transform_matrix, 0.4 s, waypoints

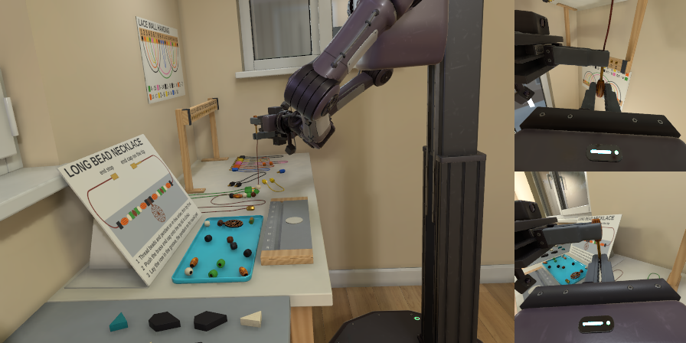R 442 -176 208, 71 71 0, 71 -71 -1, 4. L 442 -169 262, 71 -70 0, 70 71 0, 15. Base. Camera 305 1141 417, 11 -96 -24, -99 -9 -8
right matrix: 0.005 0.707 0.707 0.442 -0.005 -0.707 0.707 -0.176 1.000 -0.007 0.001 0.208; gripper: 0.004
left matrix: 0.001 0.705 0.709 0.442 -0.002 0.709 -0.705 -0.169 -1.000 0.000 0.002 0.262; gripper: 0.015
base: 0.000 0.000 0.000

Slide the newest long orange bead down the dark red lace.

right matrix: 0.004 0.707 0.707 0.442 -0.004 -0.707 0.707 -0.176 1.000 -0.006 0.000 0.209; gripper: 0.000
left matrix: -0.007 0.704 0.710 0.442 -0.003 0.710 -0.704 -0.169 -1.000 -0.007 -0.003 0.263; gripper: 0.030
base: 0.001 0.000 0.000
